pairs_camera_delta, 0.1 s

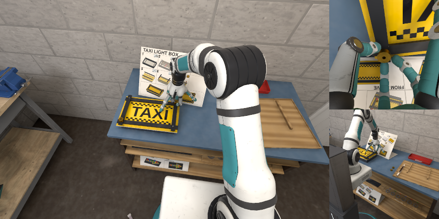R 65 -48 920, 0 60 80, -35 -75 56, 30, tips 0 -23 146, 103 -33 137, 13 19 146, -13 19 146, -104 -34 137. Base. Head 8 53. Camera 796, 0 -60 -80

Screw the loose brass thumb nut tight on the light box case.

position x=+0 y=+0 z=+0 rotation rx=+0.0 ry=-14.7 rz=-19.6 grip=+1 thumb thumb_x=+0 thumb_y=+0 thumb_z=+1 index index_x=+9 index_y=-3 index_z=-8 middle middle_x=+1 middle_y=+0 middle_z=+0 ring ring_x=+0 ring_y=+0 ring_z=+0 little little_x=-7 little_y=-2 little_z=-6 | base forward=+0 left=+0 turn_left=+0.0 | head pan=-0.1 tilt=+0.0
